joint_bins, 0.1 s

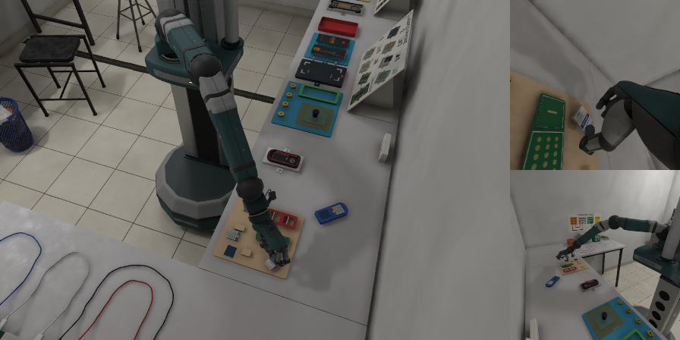R joints -44 76 53 1 -16, 622 557 813, 28 5 -96, 53 82 20, 23, tips 17 20 107, 16 73 108, 6 43 74. Torso joints 661. Base. Camera 1074 640 1863, -57 -19 -80, -32 95 1

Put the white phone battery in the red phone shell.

128 131 126 127 128 62 128 128 128 128 128 128 128 128 128 128 128 128 128
